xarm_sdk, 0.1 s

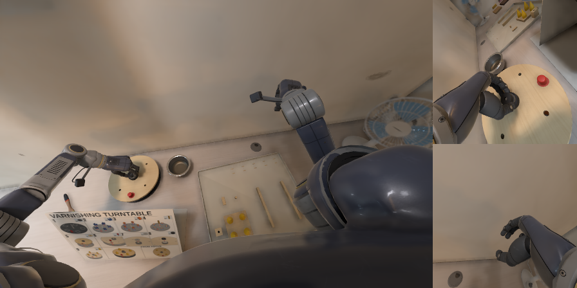R 432 -365 423, 35 -24 -91, 74 -52 42, 36, tips 15 21 124, 23 72 125, 7 72 125, -10 40 66, -22 39 59. L 482 309 96, 0 0 -100, 13 99 0, 22, tips 21 -28 124, 24 -66 125, 5 -65 125, -10 -42 57, -22 -42 51. Base. Head -17 57. Camera 100 -20 786, 52 -16 -84, -30 -95 0
right.set_servo_cartesian([432.4, -364.8, 422.5, 154.9, 0.2, 55.2])
right.set_gripper_position(316)
right.move_thumb(15.1, 21.4, 124.1)
right.move_index(23.4, 71.9, 125.3)
right.move_middle(6.5, 72.3, 125.3)
right.move_ring(-9.9, 40.2, 65.8)
right.move_little(-21.5, 39.0, 59.2)
left.set_servo_cartesian([481.8, 309.4, 96.5, -180.0, 0.0, 172.4])
left.set_gripper_position(198)
left.move_thumb(20.8, -28.2, 124.2)
left.move_index(23.6, -65.7, 124.8)
left.move_middle(5.1, -65.4, 124.8)
left.move_ring(-10.0, -41.7, 56.6)
left.move_little(-21.7, -41.6, 51.3)
base.move(0.0, 0.0, 0.0)
head.move(-17.5, 57.1)

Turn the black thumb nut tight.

right.set_servo_cartesian([432.5, -365.0, 422.4, 155.0, 0.1, 55.2])
right.move_thumb(14.7, 20.9, 124.2)
right.move_middle(7.3, 72.3, 125.2)
right.move_ring(-9.9, 40.3, 65.1)
right.move_little(-21.3, 38.9, 59.2)
left.set_servo_cartesian([482.5, 308.9, 96.7, -180.0, 0.0, 172.2])
left.set_gripper_position(211)
left.move_thumb(20.8, -26.6, 124.2)
left.move_index(23.8, -67.2, 124.8)
left.move_middle(5.0, -66.9, 124.8)
left.move_ring(-10.4, -41.2, 56.9)
left.move_little(-20.9, -40.8, 52.0)
